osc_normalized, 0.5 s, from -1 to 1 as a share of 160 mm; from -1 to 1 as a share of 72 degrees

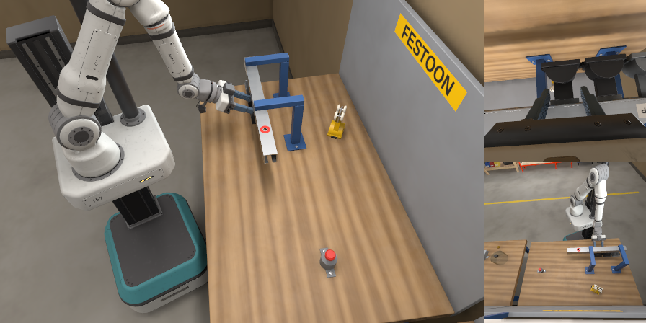R 78 533 937, 30 81 -50, -94 35 1, 53. Base. Camera 871 164 1714, -58 23 -78, 45 89 -6

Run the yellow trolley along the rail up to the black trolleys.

[-0.005, 0.026, 0.526, -0.009, 0.038, -0.114, -0.22, 0.000, 0.000, 0.000]
